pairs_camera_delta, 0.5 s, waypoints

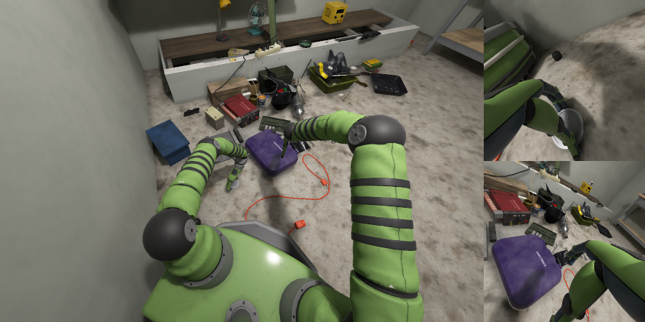R 245 -78 1004, 0 57 82, 42 -74 52, 118, tips 15 -28 141, 23 110 144, 6 110 144. L -58 150 1250, -1 58 82, 50 -71 51, 72, tips 15 3 144, 23 -83 144, 6 -84 144. Camera 1129, 0 -57 -82

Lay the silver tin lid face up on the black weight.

R: position x=+0 y=+0 z=+0 | L: position x=-40 y=+58 z=-40 rotation rx=-0.3 ry=-4.5 rz=-6.5 grip=-15 thumb thumb_x=+0 thumb_y=-3 thumb_z=+1 index index_x=+0 index_y=+1 index_z=+0 middle middle_x=+0 middle_y=+1 middle_z=+0
